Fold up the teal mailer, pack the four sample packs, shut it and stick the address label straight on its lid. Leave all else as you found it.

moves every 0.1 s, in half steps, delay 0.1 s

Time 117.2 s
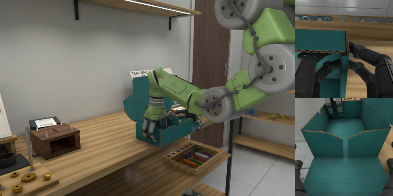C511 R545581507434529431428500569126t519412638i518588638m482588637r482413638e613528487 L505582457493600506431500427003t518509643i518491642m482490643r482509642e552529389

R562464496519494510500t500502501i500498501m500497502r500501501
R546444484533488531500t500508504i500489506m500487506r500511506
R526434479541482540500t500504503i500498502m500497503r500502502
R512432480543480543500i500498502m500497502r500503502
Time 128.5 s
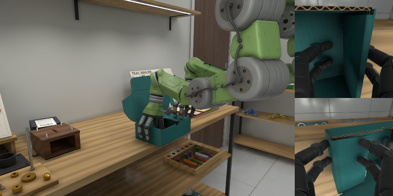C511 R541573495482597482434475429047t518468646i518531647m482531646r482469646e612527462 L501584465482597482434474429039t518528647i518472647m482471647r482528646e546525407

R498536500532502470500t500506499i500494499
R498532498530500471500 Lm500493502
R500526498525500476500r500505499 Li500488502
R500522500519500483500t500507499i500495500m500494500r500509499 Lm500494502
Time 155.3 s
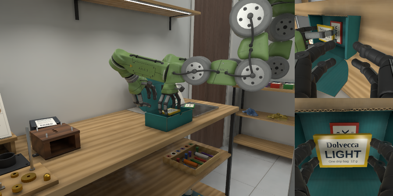C511 R527575526502600501433501426094t519443648i518553647m482553647r482443647e601515504 L500550493544576547448564444029t518523647i518477647m482477647r482523647e544510433

R502552502
R502528502t500506501i500488501m500488501r500515501
R504512501t500502500i500496500m500496500r500505500
Rt500499500i500501500m500501500r500499500
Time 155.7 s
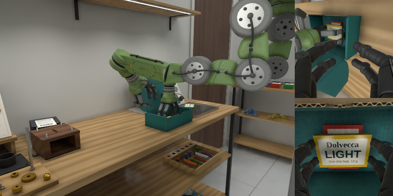C511 R527583526501600500433501426095t519443648i518554647m482553647r482443647e601519504 L500550493544576547448564444029t518523647i518477647m482477647r482523647e544510433

Rt500499500i500501500m500501500r500499500
Rt500498500i500501500m500501500r500499500
Rt500498500i500502500m500502500r500498500
Rt500495500i500506500m500507500r500495500
Rt500497499i500507500r500495500
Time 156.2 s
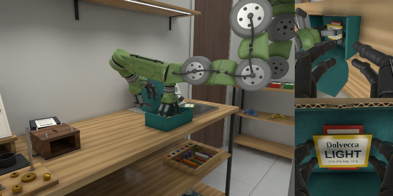C511 R527583526500600500433500426103t519439648i518557647m482557647r482439646e601519504 L500550493544576547448564444029t518523647i518477647m482477647r482523647e543510433

Ri500505500r500498500
hold
Rr500501500
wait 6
R504498501
hold
hold
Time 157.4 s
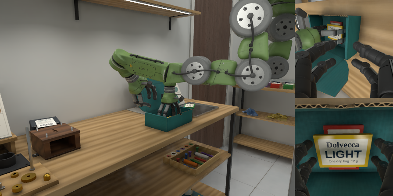C511 R528583526500600500433500426109t519437646i518562647m482562647r482437647e602519504 L500550493544576547448564444029t518523647i518477647m482477647r482523647e543510433

hold
R502478500
R504454499
R507424497
R512406500t500497500i500503500m500503500r500497500
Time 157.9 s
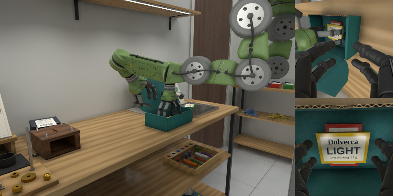C511 R528577526500600501433500426109t519437646i518562647m482562647r482437647e602515503 L500550493544576547448564444029t518523647i518477647m482477647r482523647e543510433

R534416525i500504500m500504500
R557444554r500497500
R573474575
R580492584
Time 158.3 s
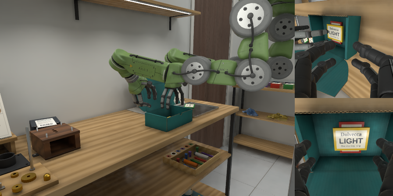C511 R536561533499600501433500426116t519434646i518566647m482566647r482434646e609511506 L500550493544576547448565444029t518523647i518477647m482477647r482523647e543510433

R581500587
R581500587
R579500586
R574500590500496498500
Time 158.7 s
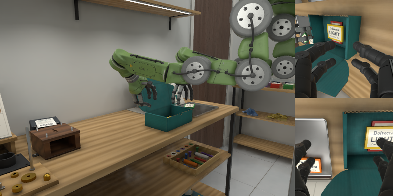C511 R554561554499600500433500426116t519434646i518566647m482566647r482434646e617512510 L500550493544576547448564444029t518523647i518477647m482477647r482523647e543510433

R563504596500488498500
R551508604502482500500
R541512608502476500500
R532512610502472498500
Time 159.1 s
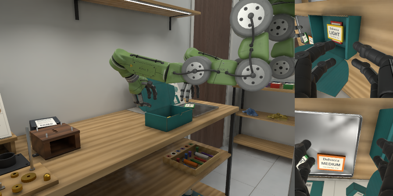C511 R565563572499600500441499420116t519434646i518566647m482566647r482434646e618514520 L500550493544576547448564444029t518523647i518477647m482477647r482523647e543510433

R528512611502470498500
R526510611502468500500
R526510609502468500500
R525510605504470501500
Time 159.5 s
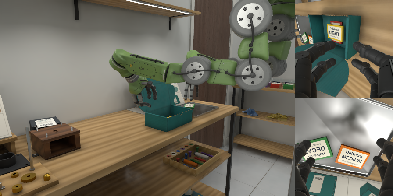C511 R571566599501600498463499407116t519434646i518566647m482566647r482434646e615512536 L500550493544577547448564444029t518523647i518477647m482477647r482523647e544510433

R521508583504478501500
R513504558504484501500
R507500528e498506520 Le498498502
Re499510504
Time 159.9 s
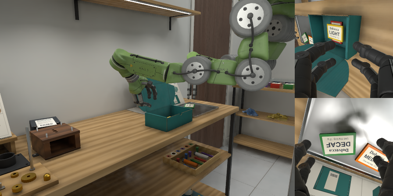C511 R575567612501600499475499403116t519434646i518566647m482566647r482434646e613510546 L500550493544577547448564444029t518523647i518477647m482477647r482523647e544509433

hold
hold
hold
hold
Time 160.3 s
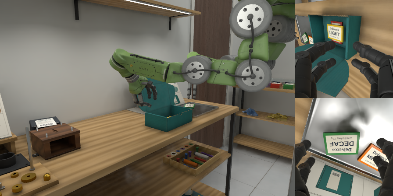C511 R575567612500600500475500403116t519434646i518566647m482566647r482434646e614510546 L500550493544576547448564444029t518523647i518477647m482477647r482523647e544509433

R500500498
R498500498
hold
hold
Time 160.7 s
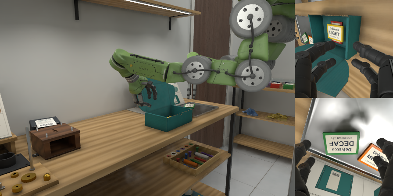C511 R574568612501600500475500403116t519434646i518566647m482566647r482434646e613510546 L500550493544577547448564444029t518523647i518477647m482477647r482523647e544509433

hold
R498512502t500503500i500499500m500499500r500502500
R493528507t500507501i500493502m500493502r500508502
R488548512t500501500i500499500m500499500r500502500
R485560515t500501501i500498501m500498501r500503501
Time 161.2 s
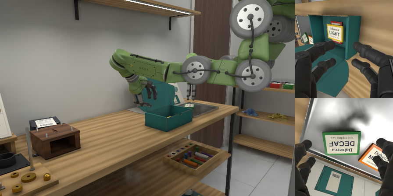C511 R573572614501600500475500403109t519439647i518563648m482563648r482438647e612511548 L500550493544577547448564444029t518523647i518477647m482477647r482523647e544509433

R490560510t500504501i500494501m500494501r500507501
R497548504t500509501i500488502m500488502r500513502
R500532498
R501518496t500494499i500506498m500506498r500492499
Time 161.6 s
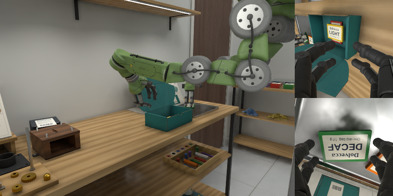C511 R571583616501600500475500403096t519444648i518556649m482556649r482446649e610512550 L500550493544577547448564444029t518523647i518477647m482477647r482523647e544509433

R503512496t500491499i500509497m500509497r500489498
Rt500491499i500510497m500510497r500489498
Rt500497499i500504498m500504498r500495498
Rt500507500i500497500m500497500r500501500
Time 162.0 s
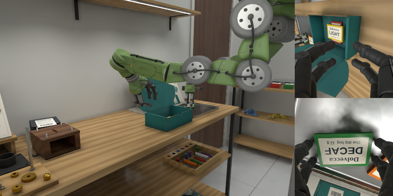C511 R571585616501600500475500403113t519436647i518565646m482565646r482435647e610513550 L500550493544577547448564444029t518523647i518477647m482477647r482523647e544509433

Rt500510500i500490501m500490501r500509500
Rt500507500i500488501m500488501r500513500
Rt500504500i500494500m500494500
Rt500499500i500501500m500495500r500505500
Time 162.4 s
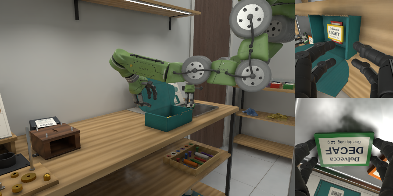C511 R571585616500600500475500403098t519443647i518557647m482557647r482444646e610513550 L500550493544577547448564444029t518523647i518477647m482477647r482523647e544509433

Rt500498501i500495501m500495501r500504501
Rt500503501i500487501m500487501r500511501
Rt500509501i500479501m500480501r500519501
Rr500520501
Rr500521501
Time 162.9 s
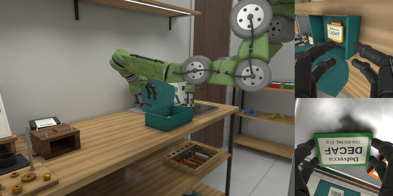C511 R571585616500600500474500403094t519444647i518554647m482554647r482444647e610513550 L500550493544577547448564444029t518523647i518477647m482477647r482523647e544509433

hold
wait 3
R502476498
R501450494
R497424473502508502500
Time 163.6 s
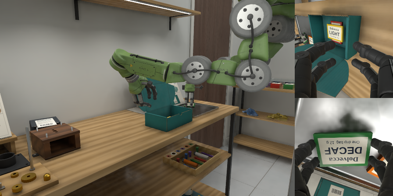C511 R571580616500600500474500403094t519444647i518554647m482554647r482444647e611512549 L500550493544577547448564444029t518523647i518477647m482477647r482523647e544509433

R494416444500516500500
R493434411500524500500
R489460386498530500500
R490476374496532499500
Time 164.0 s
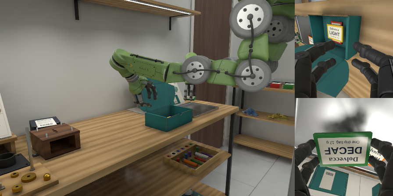C511 R569567599499600502459501409094t519444647i518554647m482554647r482444647e614514535 L500550493544577547448564444029t518523647i518477647m482477647r482523647e544509433

R487476375496534499500
R485478377496534499500
R481480376496532499500
R466486381496524499500e507494442
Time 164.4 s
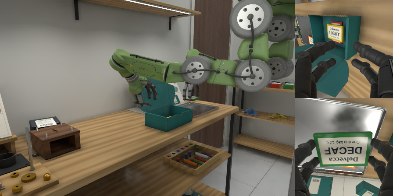C511 R565562573499600502438501421094t519444647i518554647m482554647r482444647e619515518 L500550493544576547448564444029t518523647i518477647m482477647r482523647e543509433

R448490388496516499500e492494458
R430496397
R419498403
R414500404498500500500
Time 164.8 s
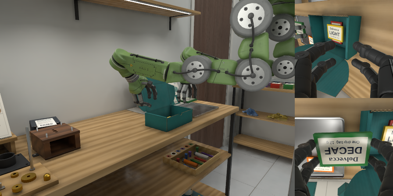C511 R552561551500600501433501426094t519444647i518554647m482554647r482444647e616513510 L500550493544577547448564444029t518523647i518477647m482477647r482523647e543509433

R416500405
R416500405
R422506410
R437534433
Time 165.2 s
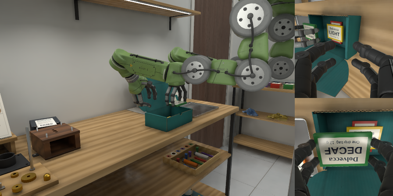C511 R534562532501600501433501426094t519444647i518554647m482554647r482444647e605510505 L500550493544577547448564444029t518523647i518477647m482477647r482523647e544509433

R455564457
R477578481
R493574497
R502552502
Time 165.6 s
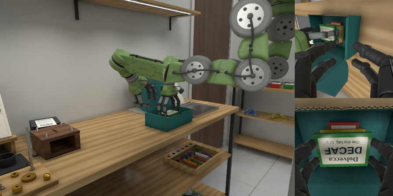C511 R527577526501600500433501426094t519444647i518554647m482554647r482444647e601515504 L500550493544577547448564444029t518523647i518477647m482477647r482523647e544509433

R504528503t500506501i500488501m500488501r500515501
R502510500t500502500i500496500m500496500r500505500
Rt500499500i500501500m500501500r500499500
Rt500499500i500501500m500501500r500499500
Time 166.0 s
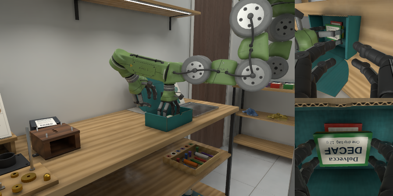C511 R527580526500600500433501426096t519443647i518555647m482555647r482443646e601517504 L500550493544576547448564444029t518523647i518477647m482477647r482523647e544509433

Rt500498500i500501500m500502500r500499500
Rt500498500i500502500m500502500r500498500
R504500501t500495500i500506500m500506500r500495500
Ri500506500r500495500
Rt500498499r500497500
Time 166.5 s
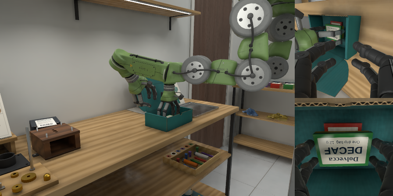C511 R527581526500600500433500426105t519438647i518559647m482560647r482439647e601518504 L500550493544576547448564444029t518523647i518477647m482477647r482523647e544509433

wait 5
R504498501
hold
R504498501
hold
hold
R504478499
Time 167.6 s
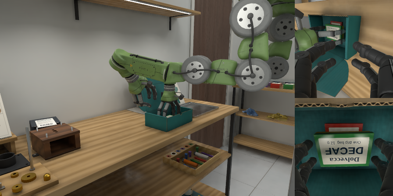C511 R527581526500600500433500426109t519438646i518562647m482562647r482437647e601518504 L500550493544576547448564444029t518523647i518477647m482477647r482523647e544509433

R506456499
R509426498
R516410503t500498500i500502500m500502500r500499500e504468503
R537426530t500496500i500504500m500504500r500497500
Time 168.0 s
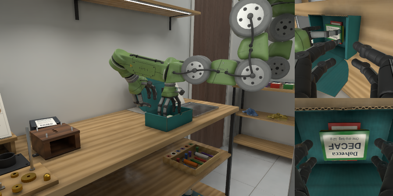C511 R528569526500600501433500426109t519438646i518562647m482562647r482437647e603513504 L500550493544576547448564444029t518523647i518477647m482477647r482523647e544509433

R560458560
R575484577
R580494584
R582498585
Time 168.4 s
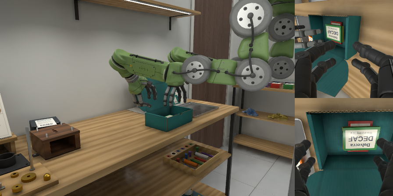C511 R541561539499600500433500426117t519434646i518566647m482566647r482434646e612512507 L500550493544576547448565444029t518523647i518477647m482477647r482523647e543509433

R578498584
R573500587
R564504590500502498500
R538510597500504498500
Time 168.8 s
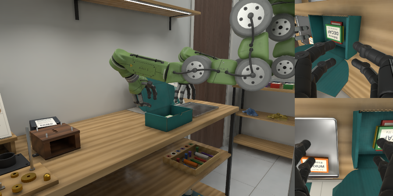C511 R556561557500600500433500426117t519433646i518566647m482566647r482434646e618513513 L500550493544576547448564444029t518523647i518477647m482477647r482523647e543509433

R508516605502508500500
R484520607502510500500
R475522599502508500500
R475516577504506501500
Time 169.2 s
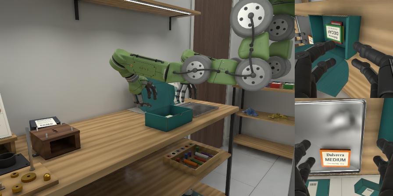C511 R556566582500600499429499430117t519433646i518566647m482566647r482434646e610511527 L500550493544577547448564444029t518523647i518477647m482477647r482523647e544509433

R484508550504506501500
R494502523
hold
hold
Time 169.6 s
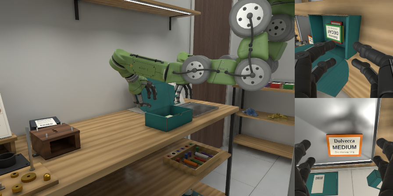C511 R554568589501600499427500432117t519433646i518566647m482566647r482434646e607510532 L500550493544577547448564444029t518523647i518477647m482477647r482523647e544509433

hold
hold
hold
R500498500
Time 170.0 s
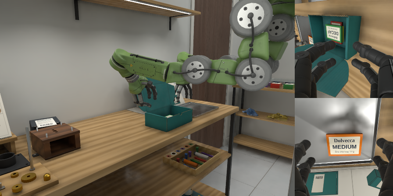C511 R554568589500600500427500432117t519433646i518566647m482566647r482434646e607510532 L500550493544577547448564444029t518523647i518477647m482477647r482523647e544509433

R498498498
Re495506503
hold
hold
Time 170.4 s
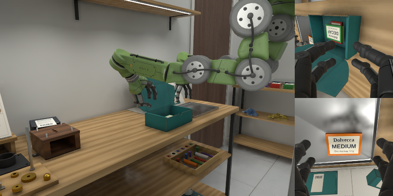C511 R554568588500600500427500432117t519433646i518566647m482566647r482434646e607511532 L500550493544577547448564444029t518523647i518477647m482477647r482523647e544509433

hold
R497514504
R492530509
R488550512
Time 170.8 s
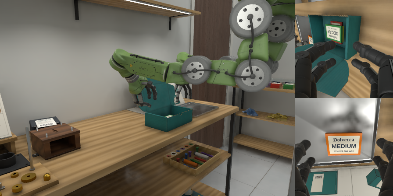C511 R553570589500600500427500432117t519433646i518566647m482566647r482434646e606512533 L500550493544577547448564444029t518523647i518477647m482477647r482523647e544509433

R485560513
R490558510502502500500
R497546504
R502532498
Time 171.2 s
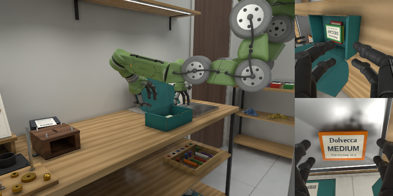C511 R550582592501600500426501432117t519433646i518566647m482566647r482434646e603514536 L500550493544577547448564444029t518523647i518477647m482477647r482523647e544509433

R502520498
R502508498
hold
hold
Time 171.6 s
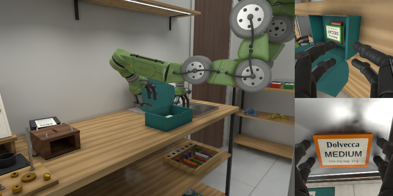C511 R550585592500600500426501433117t519433646i518566647m482566647r482434646e603516535 L500550493544577547448564444029t518523647i518477647m482477647r482523647e544509433

Rt500505500i500498500m500498500r500503500
Rt500510500i500492500m500492500r500509500
Rt500513500i500489500m500488500r500512500
Ri500489500m500489500r500510500
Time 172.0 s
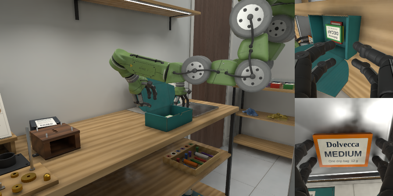C511 R550585592500600500426500433102t519443646i518560647m482559647r482442646e603516535 L500550493544577547448564444029t518523647i518477647m482477647r482523647e544509433

Ri500495500m500495500
Rt500494501
Rt500499501i500490501m500490501r500511501
Rt500506502i500482502m500482501r500518501
R502500498500500500500t500510501i500481501m500480501r500520501
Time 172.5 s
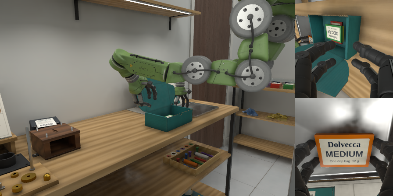C511 R550585592500600500426500433096t519444647i518556647m482555647r482444646e603516535 L500550493544577547448564444029t518523647i518477647m482477647r482523647e544509433

hold
Rr500521501
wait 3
R502476500 L499494504497492493500
R505450497 L494490509497484483500
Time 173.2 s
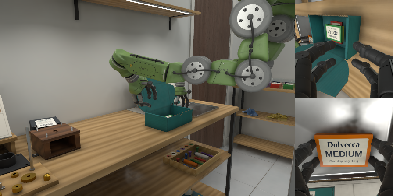C511 R550585592500600500426500433094t519445648i518555647m482554647r482445647e603515535 L500550493544576547448565444029t518523647i518477647m482477647r482523647e543509433

R512422478500498500500 L489484516493474472500
R522414451500494500500 L486480520491468464500e465492512
R535426421500492500500 L486476522489464459500
R544448398498490498500e548510430 L486476522487464459500e463498511
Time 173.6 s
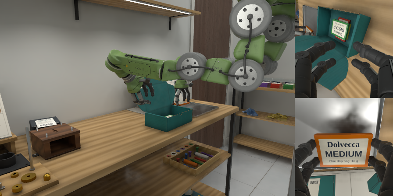C511 R553569585499600501428500431094t519445648i518555647m482554647r482445647e610513527 L497546497550569552476569432029t518523647i518477647m482477647r482523647e537506435

R538464385496490497500e547514425 L485478524486466457500e463506513
R520470384496492497500 L483476525486466457500e463506513
R483482389496494497500 L483476525484468454500e463502511
R445494396 L483478525484470454500e465502512
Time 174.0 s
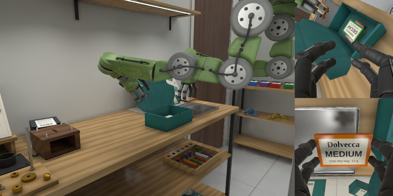C511 R559562562499600502432501426094t519445648i518555647m482554647r482445647e618515512 L494541503557557559516562423029t518523647i518477647m482477647r482523647e529506438

R423500402e478492488 L483480525482472454500e467506512
R416500405 L483478525482472454500
R416498405 L483476523483474452500
R420500407 L485476524483478452500
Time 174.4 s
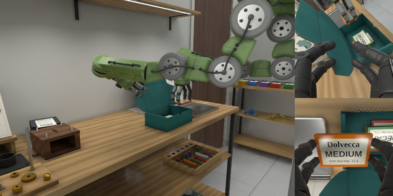C511 R542562541501600501433501426094t519445648i518555647m482554647r482445647e609512507 L490537509563545564550540423029t518523647i518477647m482477647r482523647e522504440

R430524419 L487476524481480452500
R444548440 L487476526479480451500
R467566469 L485478526479482451500
R487570491 L487478526480486453500
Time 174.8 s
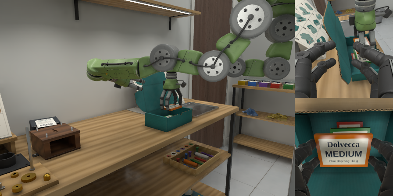C511 R528568526501600500433501426094t519445648i518555647m482554647r482445647e601514504 L486531514567530568569506428029t518523647i518477647m482477647r482523647e514498444

R500552502 L492482521483490462500
R506528503t500505501i500488501m500487501r500515501 L495486513489492473500
R506510501t500502500i500496500m500496500r500505500 L501492504494496487500
Rt500499500i500501500m500501500r500499500
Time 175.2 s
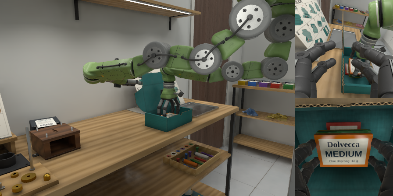C511 R527578526501600500433500426095t519444648i518555647m482554647r482444647e601517504 L484528518569520569572480434029t518523647i518477647m482477647r482523647e510496446

Rt500499500i500501500m500501500r500499500
R502500500t500498500i500502500m500502500r500499500
Rt500498500i500502500m500502500r500498500 L504498501
Rt500495500i500505500m500506500r500495500
